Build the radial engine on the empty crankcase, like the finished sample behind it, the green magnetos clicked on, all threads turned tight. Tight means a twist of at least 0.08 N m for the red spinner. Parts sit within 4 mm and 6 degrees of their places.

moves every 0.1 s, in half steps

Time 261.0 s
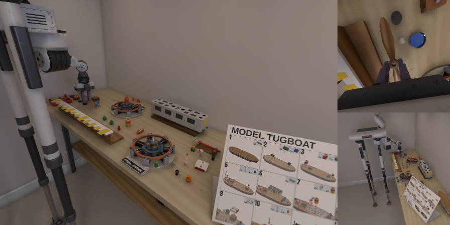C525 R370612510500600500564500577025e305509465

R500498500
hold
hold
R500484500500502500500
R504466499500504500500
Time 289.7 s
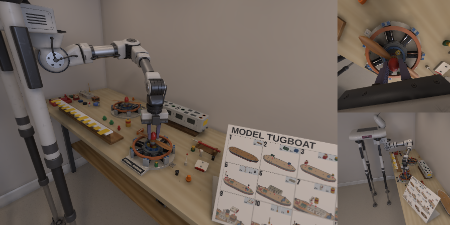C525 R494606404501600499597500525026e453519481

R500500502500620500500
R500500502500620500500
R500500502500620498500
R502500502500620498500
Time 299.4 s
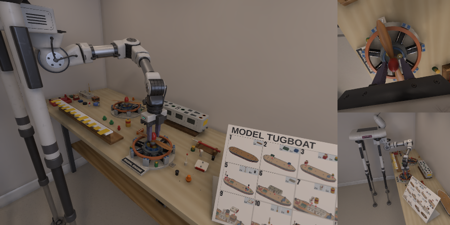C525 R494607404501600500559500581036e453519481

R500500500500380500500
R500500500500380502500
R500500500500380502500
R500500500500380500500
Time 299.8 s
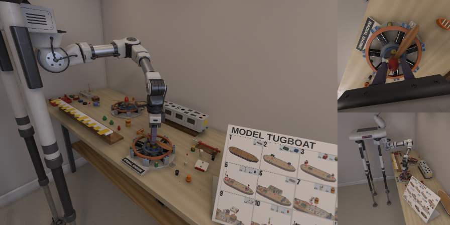C525 R494607404500600500475500597036e454518480

R500500500500380500500
R500500500500380500500
R500500500500380502500
R498500498500380502500
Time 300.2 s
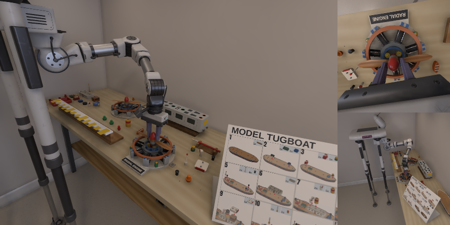C525 R494607404500600500410500543036e454517480

R500500500500388500485
R500500500500428500500
hold
hold
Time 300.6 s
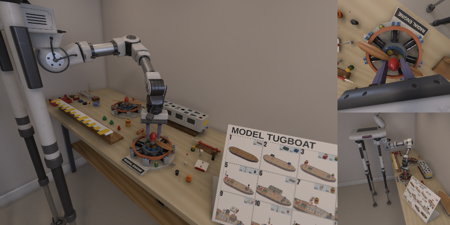C525 R494607404500600500400500490029e454516480

R500500500500500500500
hold
hold
R500500500500500500493
R500500500500500500504
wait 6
R500500500500550500500
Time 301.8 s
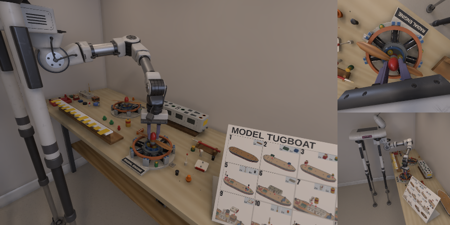C525 R494607404500600500400500494026e454516480

R500500500500598500500
R500500500500618500500
R500500500500620498500
R500500500500620498500
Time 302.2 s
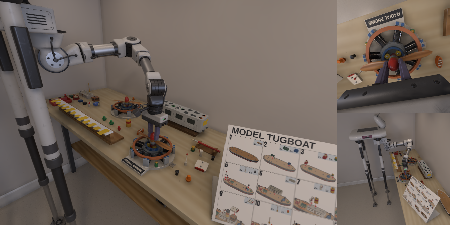C525 R494607404500600500430500571026e454517480

R500500500500620498500
R500500500500620500500
R500500500500620500500
R500500500500620498500
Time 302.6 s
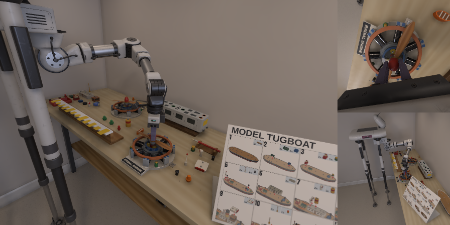C525 R494607404500600500499500600026e454518480

R500500500500620500500
R500500502500620500500
R500500502498620500500
R500500502500620500500
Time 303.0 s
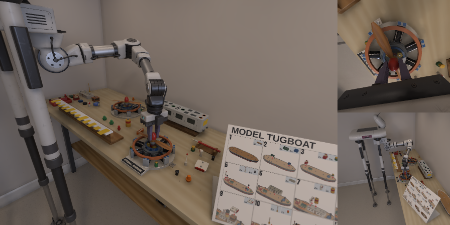C525 R494607404500600500583500555026e454519481

R500500502500620498500
R500500502500620500500
R500500502500620500500
R500500502500620498500
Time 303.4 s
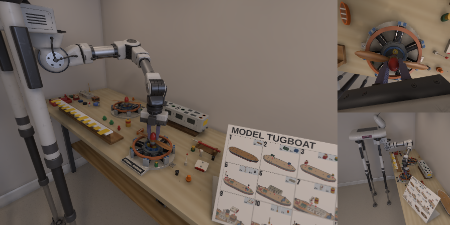C525 R493607404500600500596500471026e454520481

R502500502500620498500
R502500502500620498500
R502500502498620498500
R502500502498620500500
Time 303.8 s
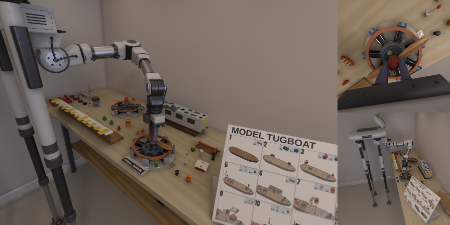C525 R493607404500600500548500412026e453521481

R502500502500620500500
R502500500498620498500
R502500500498620498500
R502500500500620498500
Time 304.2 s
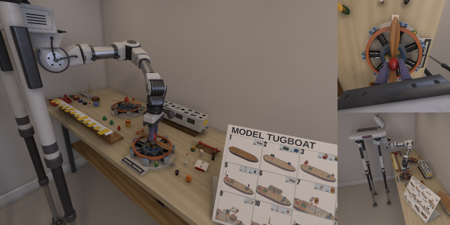C525 R493607404500600500453500412026e453522481

R502500500500612500510
R502500500500572500500
hold
hold
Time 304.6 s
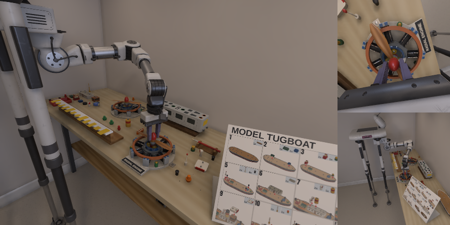C525 R494607404500600500421500439036e454522481

R500500500500500500500
hold
R500500500500492500500
R500500500500452500500
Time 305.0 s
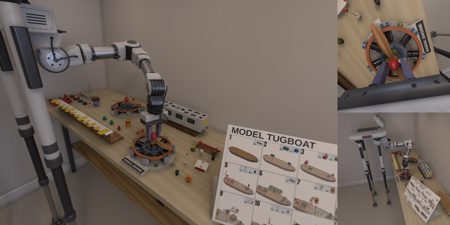C525 R494607404500600500424500434036e454522481

R500500500500408500500
R500500500500386500500
R500500500500382500500
R500500500500382500500
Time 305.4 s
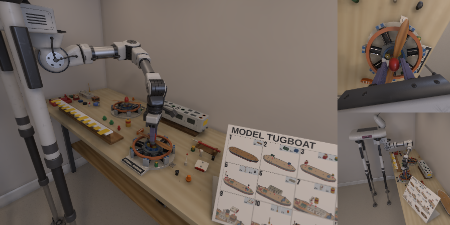C525 R494607404500600500496500400036e454521481

R500500500500382500500
R500500500500382500500
R500500500500382500500
R500500500500384502500
